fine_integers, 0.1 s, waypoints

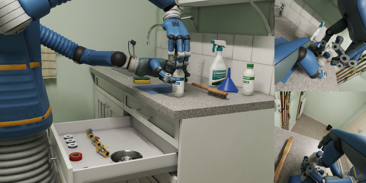R 777 -187 460, -1 0 -100, -31 -95 0, 56, tips 26 34 198, 41 116 200, 11 116 200, -18 64 106. L 778 -183 388, 46 -80 -38, -87 -50 0, 95, tips 26 -14 198, 42 -135 200, 11 -135 200, -18 -64 106. Camera 24 -1424 631, 39 90 -21, 92 -39 2
77664,-18678,45990,30999,-4875,-109,5565,2604,3404,19795,4145,11557,19987,1139,11563,19973,-1830,6439,10632,77791,-18306,38805,19261,-11167,12989,9532,2608,-1392,19777,4178,-13477,19988,1110,-13550,19987,-1846,-6447,10605

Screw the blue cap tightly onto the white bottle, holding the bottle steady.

77668,-18672,48980,31019,-4705,-6,5570,2510,3265,19792,4145,11597,20000,1144,11573,19969,-1828,6439,10646,77711,-18369,38876,19289,-11217,13025,9524,2619,-1406,19781,4173,-13440,19982,1104,-13479,19985,-1848,-6496,10538
